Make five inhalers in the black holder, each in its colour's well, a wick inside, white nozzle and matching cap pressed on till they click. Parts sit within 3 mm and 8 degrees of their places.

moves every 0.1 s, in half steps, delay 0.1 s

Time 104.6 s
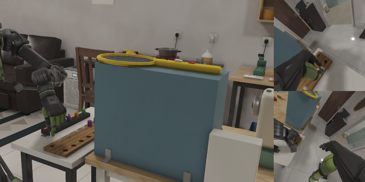C516 R376564501499600501581501441096t515488623i521606624m504606625r487607622l472604602e301546472 L422620519501600499436501577001t515464624i516440626m507457568r490459560l479460554e402586611

L476472589t500493499i501508498e517500577
L477478583t500492498i501509497m500499499r499500499l500499499e514496572
L479482573t501491498m500499498r499499498e510496563
L482488560l500499498
L487494544m500500498r500499498
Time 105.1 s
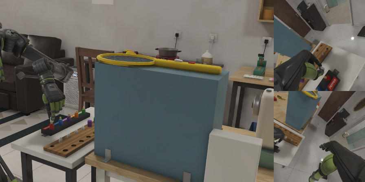C516 R376564501499600501581501441096t515488623i521606624m504606625r487607622l472604602e301546472 L415614542501600499436501577002t515465625i516441625m507456566r490458559l478459553e406587634

L493500525i501508498
L496504511500498500500t501493498i501506499
L497502505500498500500t501494498i501505499m500500501r500500501l501501501
Lr500501502l501501502
Li501506498m500500502
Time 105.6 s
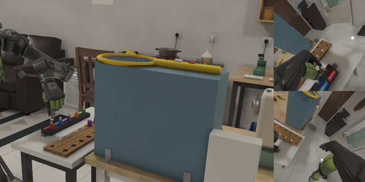C516 R376564501499600500581501441096t515488623i521606624m504606625r487607622l472604602e301546472 L414614546501600499435501576002t515465625i516441626m507456566r490458559l479460553e406587638

hold
hold
hold
L498498500
L498498498
hold
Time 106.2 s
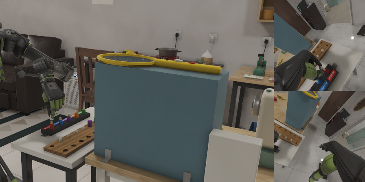C516 R376564501499600500581501441096t515488623i521606624m504606625r487607622l472604602e301546472 L414614546500600499436501576002t515465625i516441626m507456567r490459560l479460554e406587638

hold
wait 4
L498498502496500497500
L495500503491500492500
L495502503489500492500
L497504504
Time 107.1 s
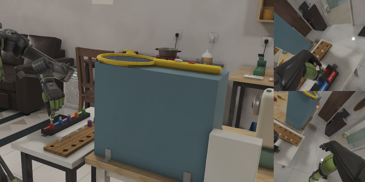C516 R376564501499600501581501441096t515488623i521606624m504606625r487607622l472604602e301546472 L414615546504600495436506576002t515465625i516441626m507456567r490459560l479460554e405588640

L500504502
L498504502
L498506500
L498508500
L498508502
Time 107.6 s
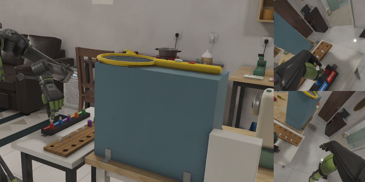C516 R376564501499600500581501441096t515488623i521606624m504606625r487607622l472604602e301546472 L414616546505600494436508576002t515465625i516441626m507456567r490459560l479460554e404589641

L498508502
hold
hold
hold
L500502502t503490497i501510497r500500501
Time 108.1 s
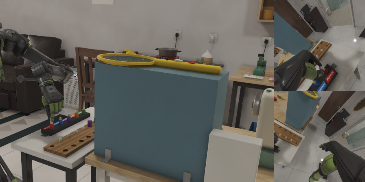C516 R376564501499600500581501441096t515488623i521606624m504606625r487607622l472604602e301546472 L414618546505600494436508576002t515465625i516441626m507456567r490459560l479460554e404590641

L500508502t503485495i502514495m500500499r500500499l500499499
L500510502t503484495i502516494m500500498r500499498l500499498
L498512502t502483494i503517493m500500497
L498516502t503480493i504520492r500499498l500499498
L500518502t503477491i504522490m500499498r500499498
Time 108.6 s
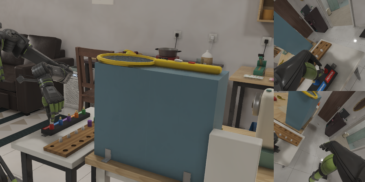C516 R376564501499600500581501441096t515488623i521606624m504606625r487607622l472604602e301546472 L414619546505600493436509576000t516464624i516441625m507456565r490458558l478459552e403590641

L500518502502500500500t503474490i504525489
Lt504472488i503528486m500499499
Lt505469486i502530484
hold
Lt506475489i505524489
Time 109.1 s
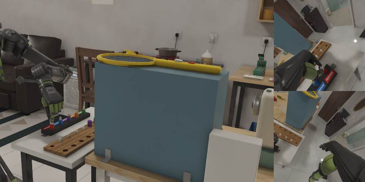C516 R376564501499600500581501441096t515488623i521606624m504606625r487607622l472604602e301546472 L414619545506600493436509576000t514463624i516442625m507455563r490457557l478458551e403591641

L499506504t502490497i501510497
L499498504t500501500i500499500
L502496502t500503500i500497500
L500496502t501500500i500501500
L497482504t500501500i500499500
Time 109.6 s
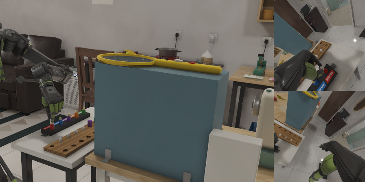C516 R376564501499600501581501441096t515488623i521606624m504606625r487607622l472604602e301546472 L414619546505600494436508576004t513466624i516439625m507455563r490457556l478458551e404590641

L500468500500500500500t500508500i499493500m500500502r500501501l500501501
L513464478502500502500t501511499i500490499m500499504r500502504l500500503
L528470451504500503500t501509500i499493500m499501505r500501504l501502505
L541490429504500503500t501503500m499502507r500501503l500501503
L547510416504500503500i500501500m500503505r500502504l501503504
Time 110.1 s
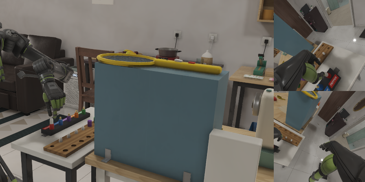C516 R376564501499600500581501441096t515488623i521606624m504606625r487607622l472604602e301546472 L419612539503600496436506576018t515476624i515431625m506455567r490459560l478460555e406587630

L545524419504502503500i500501500m500502504e495486422
L540530431504502501500m500500502r500501503l501501503e491486431
L531532449502500500500m500500502r500500502e490494447
L519530465m500499502
L510520482r500500502l500499501
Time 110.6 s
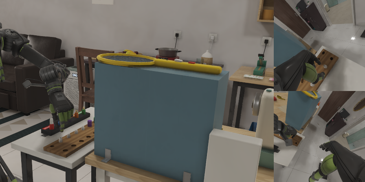C516 R376564501499600500581501441096t515488623i521606624m504606625r487607622l472604602e301546472 L430620520500600500436500577016t515475624i515431626m506457573r490460564l479461559e404584613

L504510493r500499501
L502506500500500500500
hold
hold
hold
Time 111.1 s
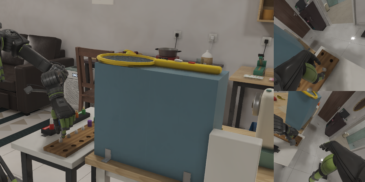C516 R376564501499600501581501441096t515488623i521606624m504606625r487607622l472604602e301546472 L431623518500600499436501577016t515475624i515431626m506457574r490460566l479461559e403585612

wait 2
L500512502t500498500i500503500
L500526502t501494499i501507499m500500498r500500498l500500498
L500526500t500499500i500502500m500500501r500500501l500501500
L498516500t500495499i500506499m500500499r500500499l500500499
L498506502t500501500i499500500m500500501r500500501l500500501
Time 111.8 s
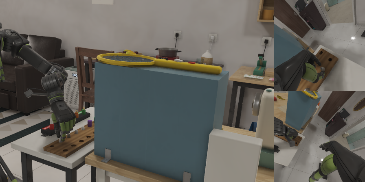C516 R376564501499600501581501441096t515488623i521606624m504606625r487607622l472604602e301546472 L431628518500600499436501577011t515471624i516435625m507457573r490460565l479461559e402587612

Lt500496499i500505499m500500499r500500499l500500499
Lt500501500i500501500m500500501r500500501l500500501
Lt501496500i501505499m500500499r500500499l501500499
Lt500498501i500502501m500500501r500500501l501500501
Li500502501
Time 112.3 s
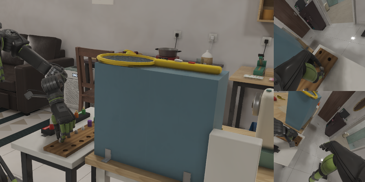C516 R376564501499600501581501441096t515488623i521606624m504606625r487607622l472604602e301546472 L431628518500600499436501577006t515469624i516440625m507457573r490460565l479461559e402587612

Lt500498501i500502501l500500501
Lt500496500i501505500
Lt500495500
Lt500496499i501505499
Lt500493498i501508497m500500497r500500497l500500498
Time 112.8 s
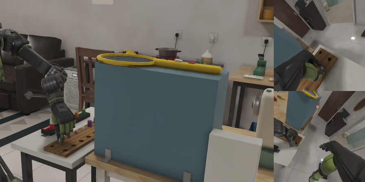C516 R376564501499600501581501441096t515488623i521606624m504606625r487607622l472604602e301546472 L431628518501600499436501577003t515467625i516442626m507457574r490460566l479461560e402587612

hold
Lt500490497i501510497m500500497l501500497
Lt501490497m500500497r500500497l501499497
Lm500500497
hold
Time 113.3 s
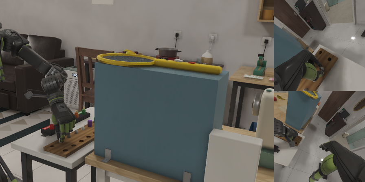C516 R376564501499600501581501441096t515488623i521606624m504606625r487607622l472604602e301546472 L431628518500600499436501577002t515466624i516443626m507457569r491460562l479460556e402587612

L500492502t501491498m500500497r500500497l500500498
L500480502
L495470515
L488464538m500499498r499499498l500499498
L485464562
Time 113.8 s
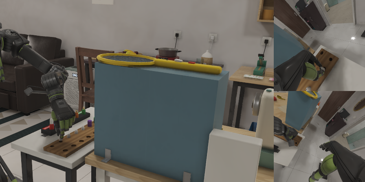C516 R376564501499600501581501441096t515488623i521606624m504606625r487607622l472604602e301546472 L430623522501600499436501577002t515466625i516443626m507456566r490460559l479460553e404586616

L482466582
L478468591
L477472595e511492588
L478476589
L479480584
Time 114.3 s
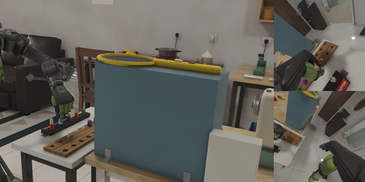C516 R376564501499600501581501441096t515488623i521606624m504606625r487607622l472604602e301546472 L424615545501600499436501577002t515466625i516443626m507455565r490459558l479459552e407585638

L482488572
L487494555
L491500535
L494502519
L496502507
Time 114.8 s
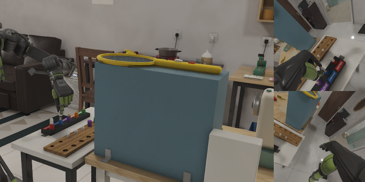C516 R376564501499600500581501441096t515488623i521606624m504606625r487607622l472604602e301546472 L421614558501600499436501577002t515466625i516443626m507455565r490459558l479459552e405584651

L498500502
hold
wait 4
L498500500
L500502500
L500504500
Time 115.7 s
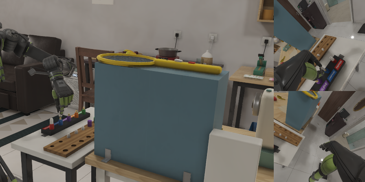C516 R376564501499600500581501441096t515488623i521606624m504606625r487607622l472604602e301546472 L421615558500600500436501577002t515466625i516443626m507455565r490459558l479459552e405584651

L498506500
L498506500t502490497i501509497m500500499r500499500
L498508502
L498508502
L498508502
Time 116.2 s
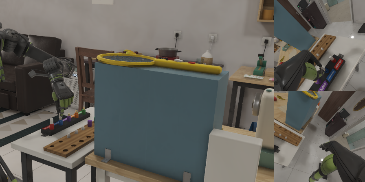C516 R376564501499600500581501441096t515488623i521606624m504606625r487607622l472604602e301546472 L421617558500600500436501577002t516466625i516443626m507455565r490458558l479459552e405585652

hold
hold
hold
L498504500t502483494i503516494m500500501l500500501
L500508500t503474489i505526488
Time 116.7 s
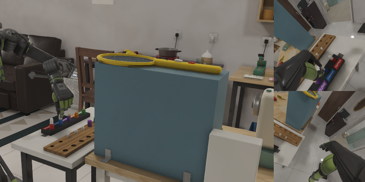C516 R376564501499600500581501441096t515488623i521606624m504606625r487607622l472604602e301546472 L421618558500600500436501577002t516466625i516443626m507455565r490458558l479459552e404585652

L498510500t504468485i506531484m499500500l500499500
L498512502500498500500m500500498r500499499l500499499
L498516502i506532484
L498520502t504470486r500499498l500500499
hold
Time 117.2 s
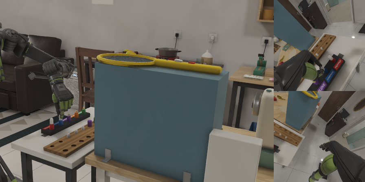C516 R376564501499600500581501441096t515488623i521606624m504606625r487607622l472604602e301546472 L421619558501600498435502576000t516464624i516443626m507455563r490457557l478458552e404586652

hold
L499508504t502477491i504525489
L499498504t501492497i502509497
L497498504t500501500i500499500
L498496502
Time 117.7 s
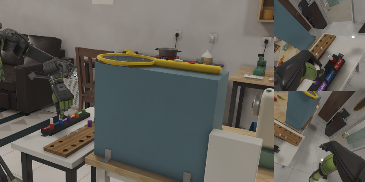C516 R376564501499600501581501441096t515488623i521606624m504606625r487607622l472604602e301546472 L421619558501600499435501576002t516466624i517442626m507455563r490457556l478458551e404586652

L498484502t500502500i499497500
L498472498t500503500i499496500
L507464483t500511500i499489499m500500502r500502503l501501504
L515466466t500508500i499491499m500501507r500502506l500501503
L527482446t499505500i499494499m500500506r500501505l501502506
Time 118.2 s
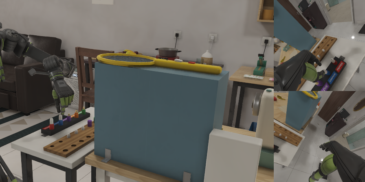C516 R376564501499600500581501441096t515488623i521606624m504606625r487607622l472604602e301546472 L423612555500600499435501576016t516475624i515432626m507456566r490459559l478459554e406584647

L534502431m499500506r500501503
L535516425i500501500m499500505r500500502l500500503e504498429
L535522429m500501504r500500502l500500502
L533526437m500500502r500500502
L527528446m500500502r500500502
